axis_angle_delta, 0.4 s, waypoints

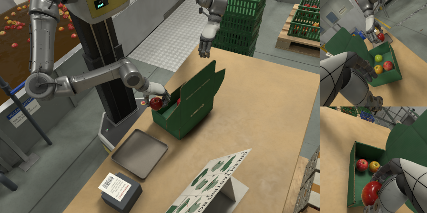R 512 -113 955, -9 -8 -99, 50 86 -11, 52, tips 13 15 134, 25 83 135, 6 85 135, -11 79 131. L 502 250 1029, 3 -7 -100, -34 94 -7, 43, tips 14 -21 134, 25 -81 136, 6 -80 135, -12 -81 131. Base. Camera 1143 -581 1812, -52 41 -75, 69 72 -10

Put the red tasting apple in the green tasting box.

right position: 0.9 6.0 -5.8; rotation: 0.14 -0.04 0.99 9.8; gripper: 3.8; thumb: 0.0 1.5 -0.2; index: 0.0 -0.7 -0.1; middle: 0.1 -0.7 -0.1; ring: 0.0 -0.2 0.0
left position: 0.2 0.2 -0.1; rotation: -0.85 0.53 0.01 0.1; gripper: 4.4; thumb: 0.0 0.0 0.0; index: 0.0 0.0 0.0; middle: 0.0 0.0 0.0; ring: 0.0 0.0 0.0
base: 0.0 0.0 0.0
